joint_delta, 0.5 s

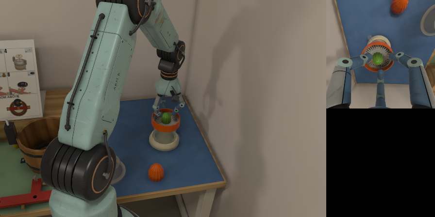R joints 37 29 102 7 43 -104, 383 -304 179, 0 0 -100, 47 88 0, 46, tips 0 -31 146, 27 15 147, -27 15 146. Torso joints 272. Base. Camera -492 -40 879, 77 -22 -60, -23 -97 6

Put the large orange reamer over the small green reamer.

R535431723538354421501t500500500i500500500m500501500 B500500500
